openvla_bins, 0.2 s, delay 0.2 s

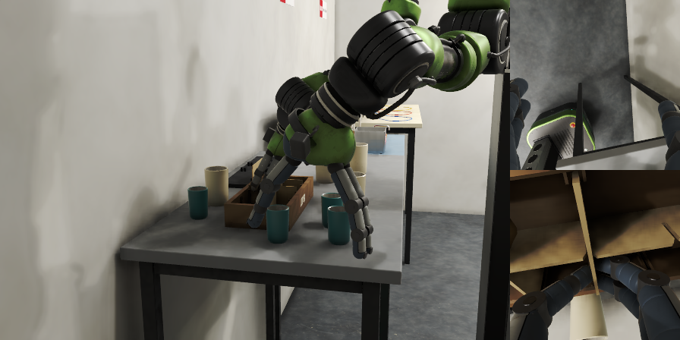R 14 40 1235, -43 87 24, -28 12 -95, 0, tips 0 -9 145, 12 6 147, -12 7 146. L 66 76 675, -11 98 17, -87 -18 46, 126, tips 0 75 145, 12 -74 147, -12 -74 147. Base. Camera 355, -2 -98 -21

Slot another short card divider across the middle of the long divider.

128 127 128 128 128 128 0 128 123 130 128 132 130 128 131 129 127 127 133 128 136 133 231 128 120 128 128 136 128 128 136 128 128 128 128
